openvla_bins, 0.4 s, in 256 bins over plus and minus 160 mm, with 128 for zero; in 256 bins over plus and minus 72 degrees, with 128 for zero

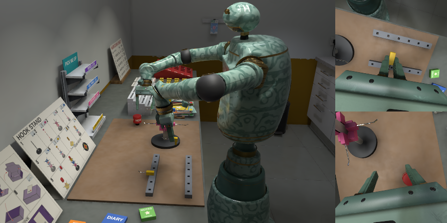R -124 -19 1663, -3 100 -5, -100 -2 4, 77. L 19 111 1266, 22 91 35, -7 38 -92, 13. Base. Camera 1549, 0 -92 -38

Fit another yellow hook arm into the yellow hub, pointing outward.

128 128 128 128 128 128 177 87 59 163 128 127 130 0 128 128 128
